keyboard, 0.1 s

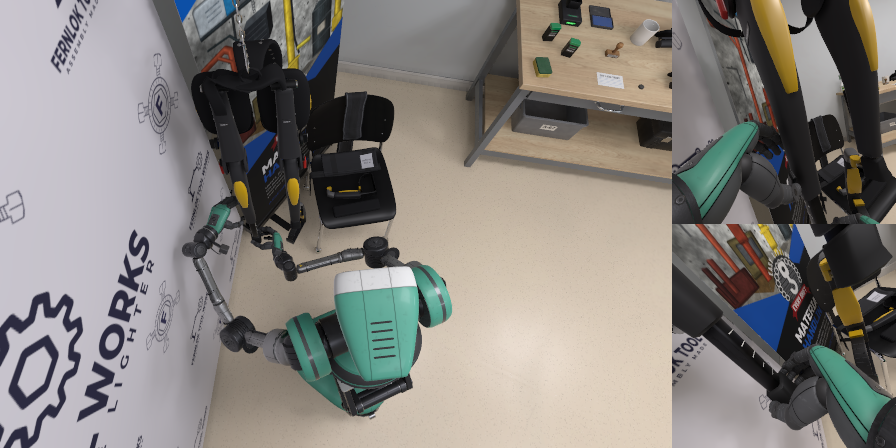R -205 1563 524, -89 36 29, 36 15 92, 37, tips 15 21 124, 21 72 125, 4 74 125, -12 74 121, -28 70 109. L -239 1368 545, 53 74 41, -7 52 -85, 52, tips 15 -13 125, 21 -80 125, 4 -79 125, -12 -79 122, -28 -81 110. Base. Camera 2409, 7 93 35, 100 -7 0

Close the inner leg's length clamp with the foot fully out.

R> x15 L> r3 w1 i4 x3
